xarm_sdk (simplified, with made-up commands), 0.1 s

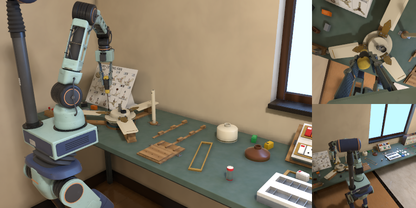R 430 228 259, 1 3 -100, 59 -80 -2, 31. Base. Camera -651 -1167 689, 69 65 -31, 67 -74 -3
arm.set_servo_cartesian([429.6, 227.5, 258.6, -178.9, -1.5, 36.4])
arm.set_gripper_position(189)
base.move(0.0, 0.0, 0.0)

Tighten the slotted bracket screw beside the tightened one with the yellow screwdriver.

arm.set_servo_cartesian([430.5, 226.6, 259.2, -179.0, -1.2, 64.0])
arm.set_gripper_position(134)
